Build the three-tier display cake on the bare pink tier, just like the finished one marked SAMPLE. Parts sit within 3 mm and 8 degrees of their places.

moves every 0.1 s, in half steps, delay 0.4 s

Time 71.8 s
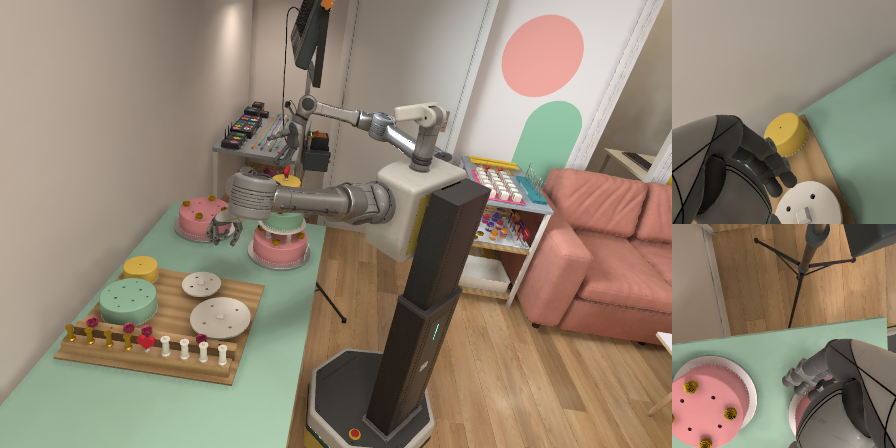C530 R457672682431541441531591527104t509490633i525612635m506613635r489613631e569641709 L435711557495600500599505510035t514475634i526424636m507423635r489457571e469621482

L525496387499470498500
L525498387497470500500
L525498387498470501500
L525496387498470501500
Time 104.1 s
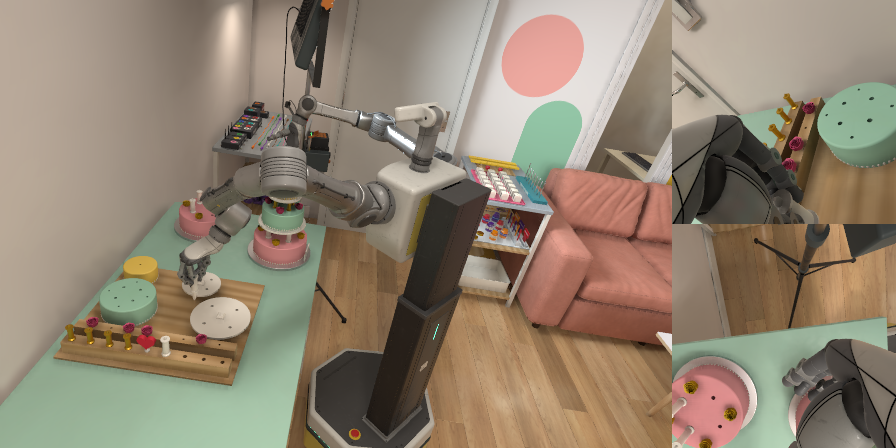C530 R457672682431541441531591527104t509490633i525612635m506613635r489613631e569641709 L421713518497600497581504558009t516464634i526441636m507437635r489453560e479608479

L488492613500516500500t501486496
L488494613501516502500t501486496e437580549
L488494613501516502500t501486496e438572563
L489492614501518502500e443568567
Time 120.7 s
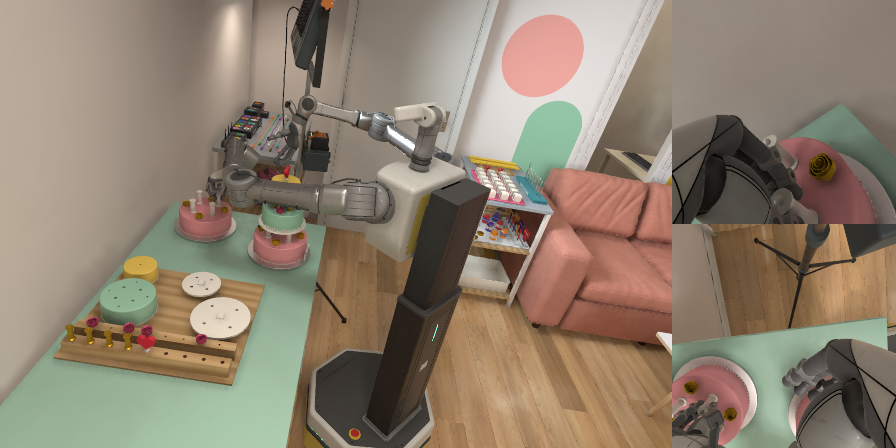C530 R457672682431541441531591527104t509490633i525612635m506613635r489613631e569641709 L406724663495600500600505500012t516466634i526438636m507437635r489453560e446666575

Lt499508500i500487499m500489500r500503507
Lt499507500m500491500r500503507
Lt500503500i500495500r500502507
Li500499500
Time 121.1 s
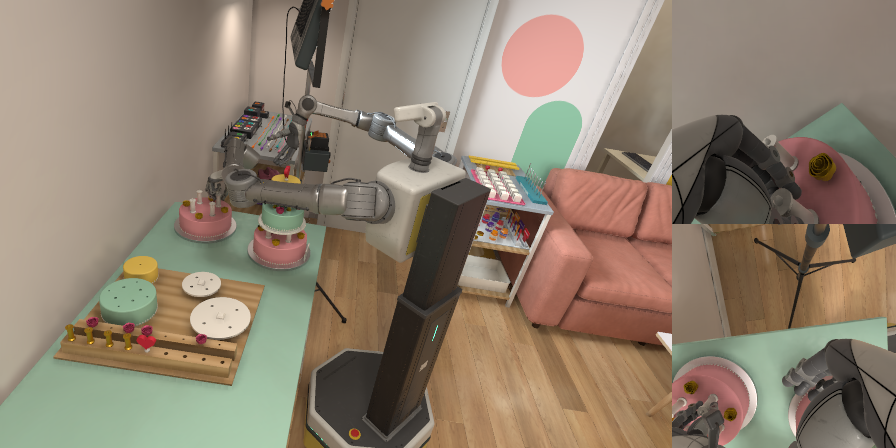C530 R457672682431541441531591527104t509490633i525612635m506613635r489613631e569641709 L406724663495600500600505500019t515469634i525434636m507434635r489453561e446666575

L502496499t500499500r500500503
L502484499
L503468500r500500501
L504454499
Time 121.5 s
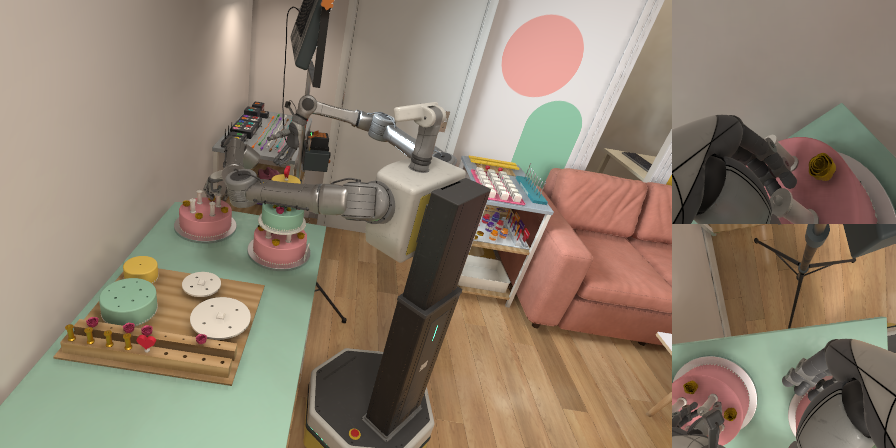C530 R457672682431541441531591527104t509490633i525612635m506613635r489613631e569641709 L406724663495600500600505500034t514475634i526424636m507425635r489457570e446666575

L504446499
L502452499
L502464499
L502480499
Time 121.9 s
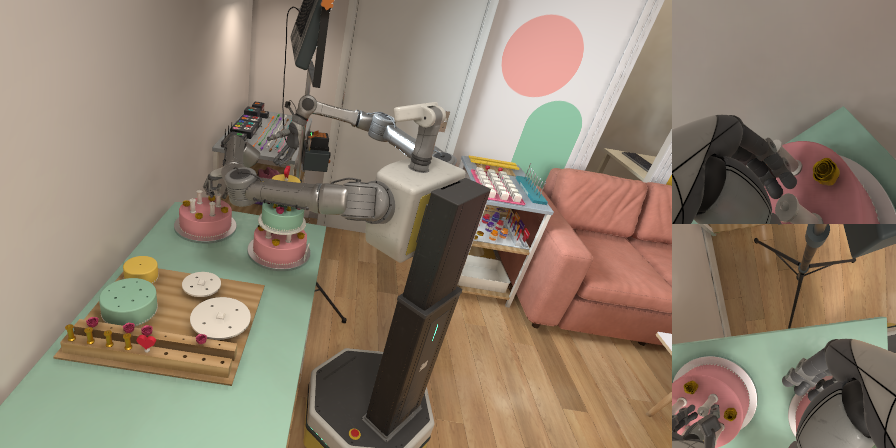C530 R457672682431541441531591527104t509490633i525612635m506613635r489613631e569641709 L406719663495600500600505500034t514474634i525425635m507425635r489456571e446663575

hold
hold
hold
Lt501492500i501488501m500495502r500500502
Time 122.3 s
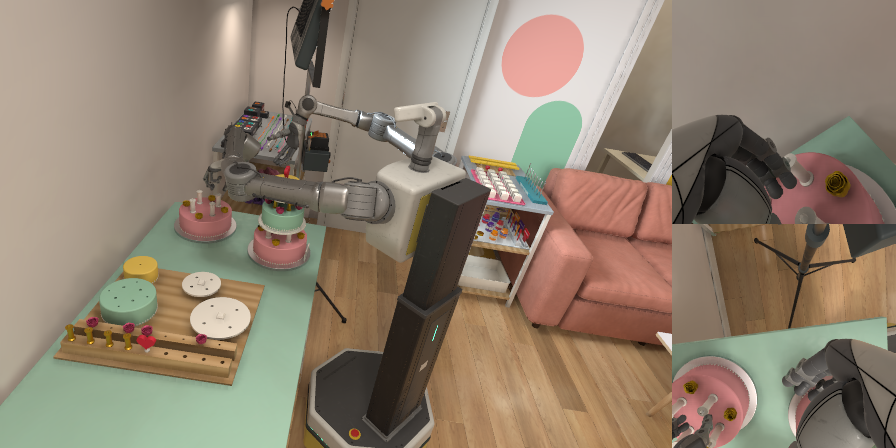C530 R457672682431541441531591527104t509490633i525612635m506613635r489613631e569641709 L406712662495600500600505500034t514474634i525425635m507425635r489456571e445659574

Lt506468496i503462497m500475504r500501517
Lt511443484i503441485m499439496r496473551
Lt513436471i502438471m498424478r493417550
Lt510454473i500463477m498446477r493395518
Lt506474480i500484487m498476484r496419486
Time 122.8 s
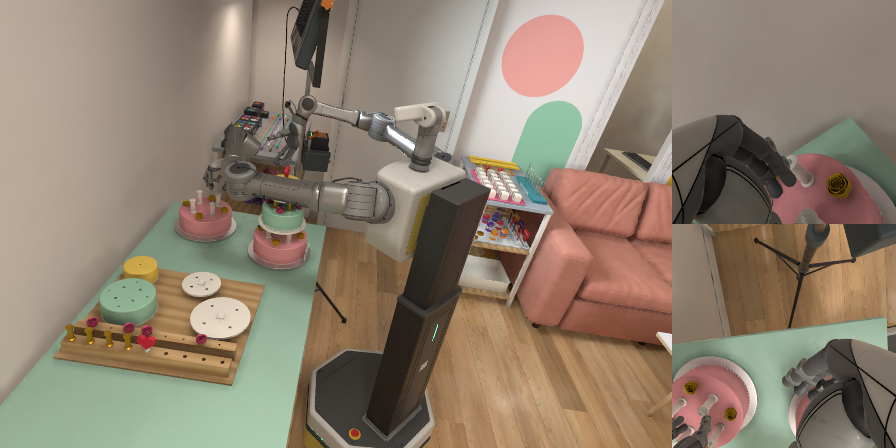C530 R457672682431541441531591527104t509490633i525612635m506613635r489613631e569641709 L406712662495600500600505500035t516464634i527409636m507416638r489458576e445659574

Lt501495496i500494494m499491491r499466481
Lt500499499i501501501m500504503r499490491
Lt499505502i502509508m500554521r501524514
Lt499507498i502523518m501605499r505583514
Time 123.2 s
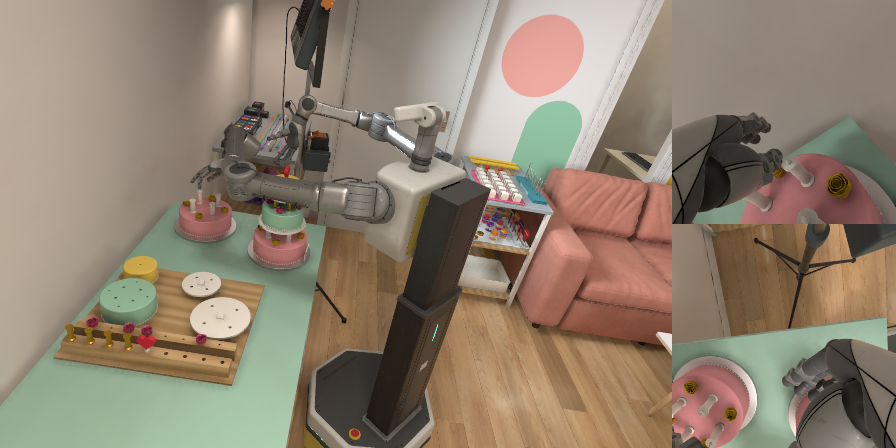C530 R457672682431541441531591527104t509490633i525612635m506613635r489613631e569641709 L406712662495600500600505500038t529400606i529350610m505342618r482357617e445659574

Lt498513497i502528519m501602454r508608472
Lt498512497m500559438r506578436
Lt499509499i500512506
hold
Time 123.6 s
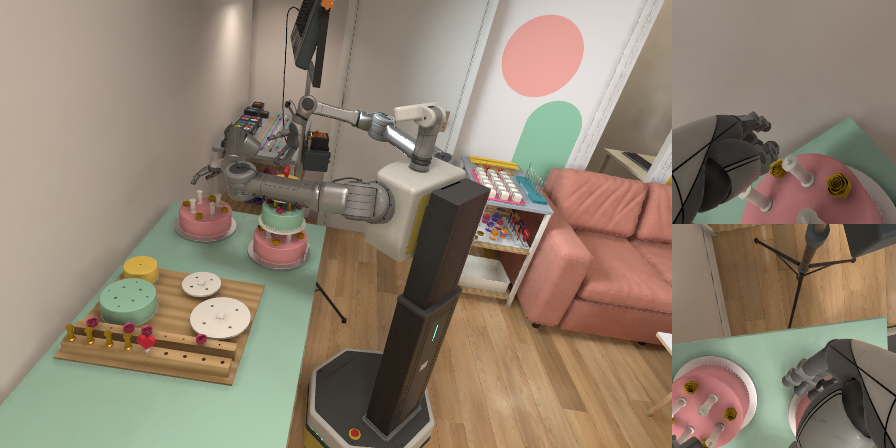C530 R457672682431541441531591527104t509490633i525612635m506613635r489613631e569641709 L406712662495600500600505500007t529402605i531359618m506399636r483382628e445659574

Lr500499494
Lt500501500
Rt501511503i502508497m500504500r500501500 Lm500500497
Rt506541505i505521490m500520497r498510497
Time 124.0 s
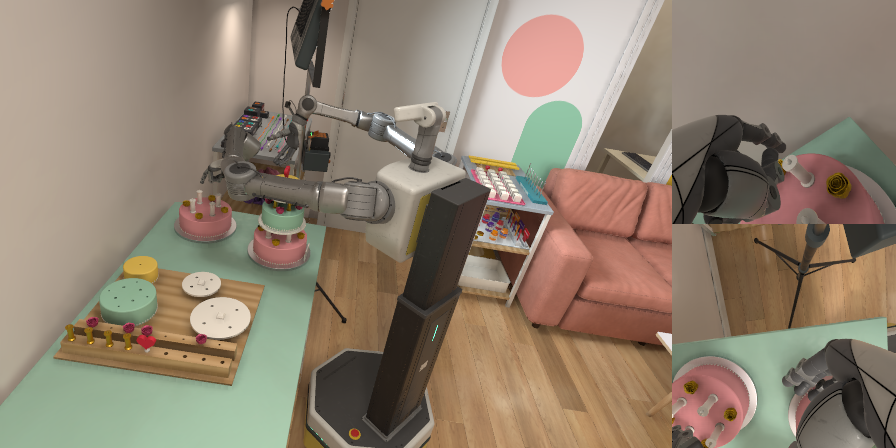C530 R457672682431541441531591527104t509490633i525612635m506613635r489613631e569641709 L406712662495600500600505500000t527413602i531381631m505458576r489460565e445659574

Rt511569498i509536476m500539486r494524490
Rt514579483i509533474m500547474r490534481 Lm501500497
Rt511556482i507524476m500533476r489534474
Rm499516485r492522480
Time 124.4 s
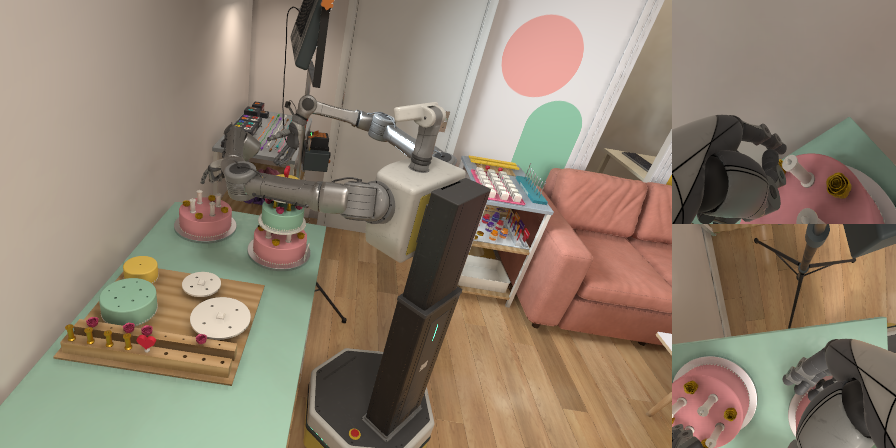C530 R457672682431541441531591527101t511503636i527621631m507620635r488616631e569641709 L406712662495600500600505500000t527414602i531381631m505457575r489459564e445659574

Rt502510493m499506493r496511488
Rt502507494r499503496 Lm500500497
Rt501505496 B500500501
B500501508
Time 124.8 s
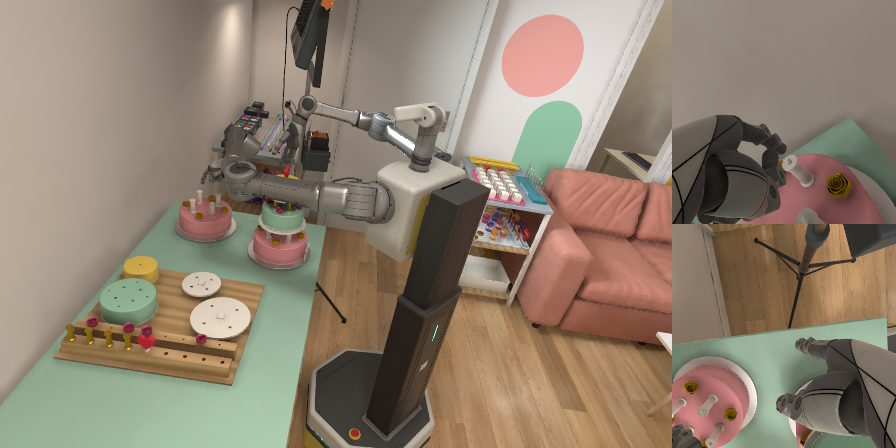C530 R457672682431541441531591527063t525581622i536654606m506667609r476657605e569641709 L406712662495600500600505500000t527414602i531381631m506457574r489459564e445659574

B499502521
Lm500500497 B498503537
B497504551
B496505563
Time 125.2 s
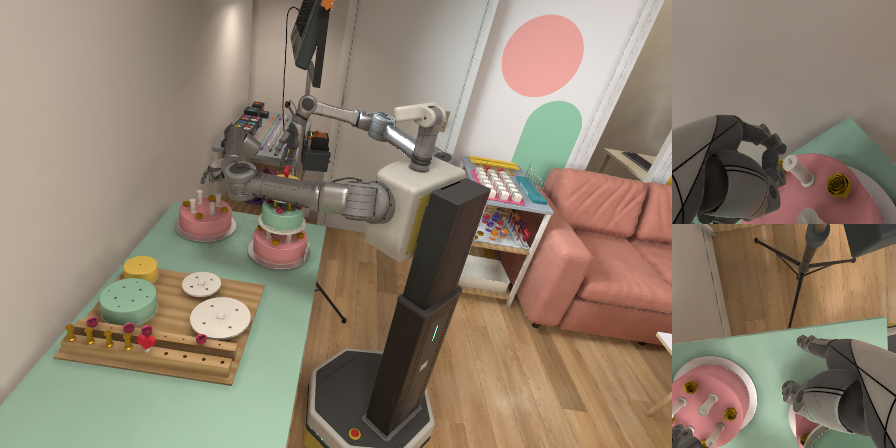C530 R456672681431541440531591527058t526587616i536655605m506670605r475660601e568641709 L405712661495600500600505501000t527414602i531381631m506457573r489459564e445659573

Lm500500498 B495505571
B495506575
B495506576
B496506573
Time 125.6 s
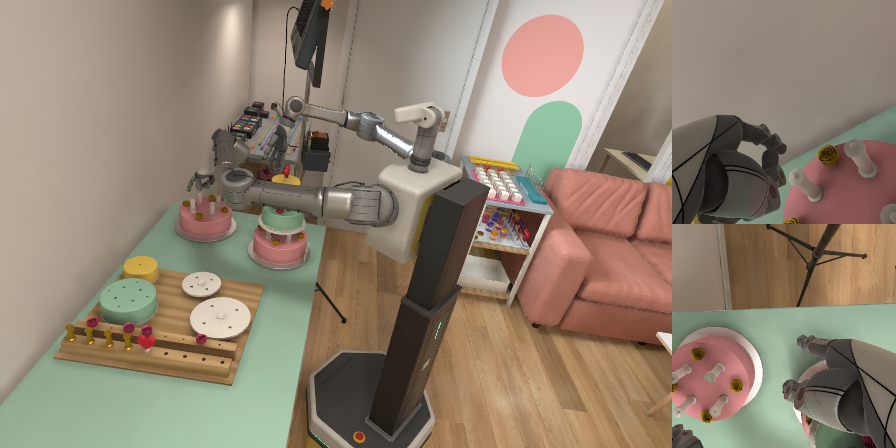C530 R442672660440541431527591531058t526588616i536655605m506670605r475660601e549641702 L394712633495600499599505515000t527414602i531381631m505456571r489459564e445659551

B496505567
B497504557
B497503545
B498503530
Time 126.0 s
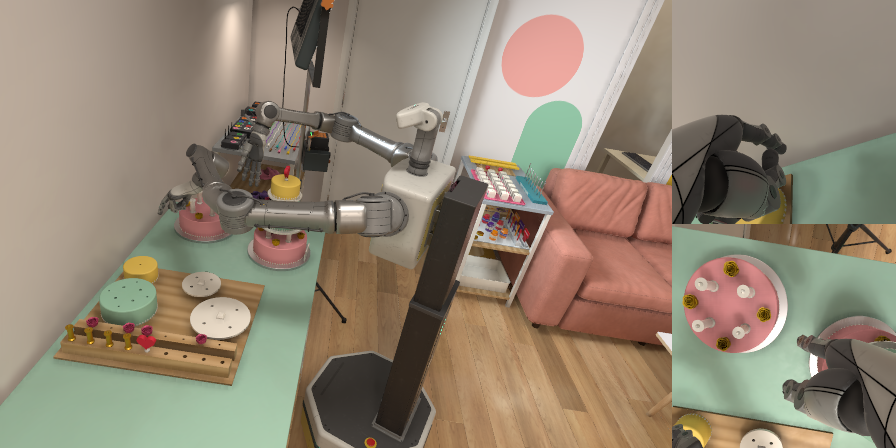C530 R426672622456541420520591536058t526588616i536655605m506670605r475660601e522641687 L385712586496600499594505535000t527414602i531381631m505456571r489459564e453659517

B499502515
B500501510
B501501519
B501503534
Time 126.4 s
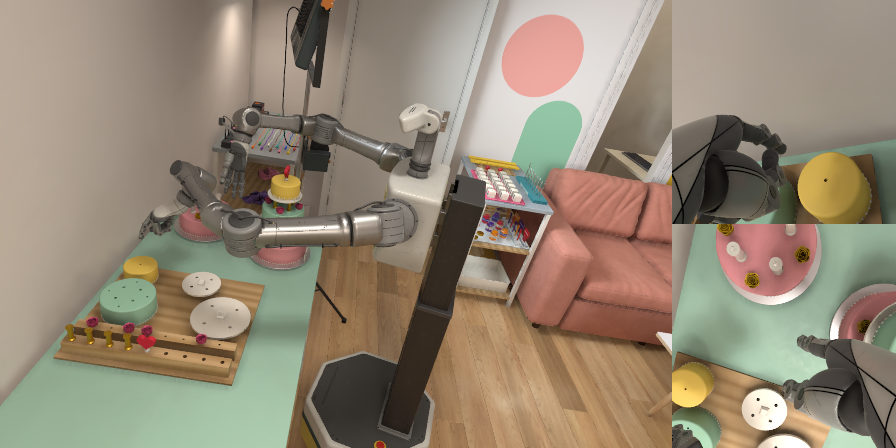C530 R420672597467541415515591539058t526588616i536655605m506670605r475660601e507641674 L385712556496600498588504547000t527414602i531381631m505456571r489459564e461659497

B501505549
B500506560
B501507569
L504496499 B501507575
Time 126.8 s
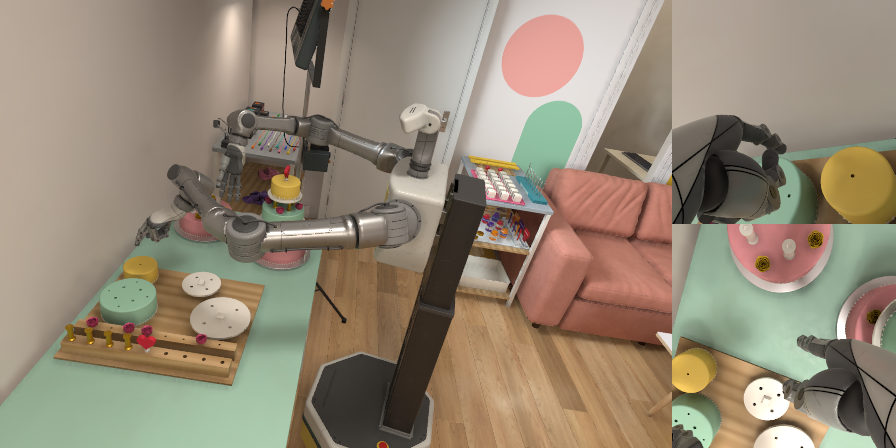C530 R419672588472541413513591539058t526588616i536655605m506670605r475660601e500641669 L385712545496600497585505552000t527414602i531381631m505456571r489459564e464659489

B501507576
B501507574
B501507569
B501506560
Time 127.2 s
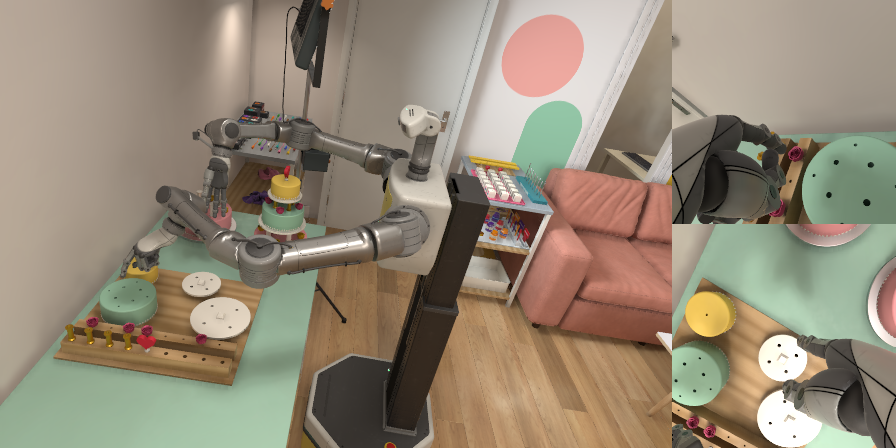C530 R416672550489541410505591541058t526588616i536655605m506670605r475660601e481641646 L392712502496600497574505568000t527414602i531381631m505456571r489459564e480659463

B500505548
B500503534
B500501518
hold
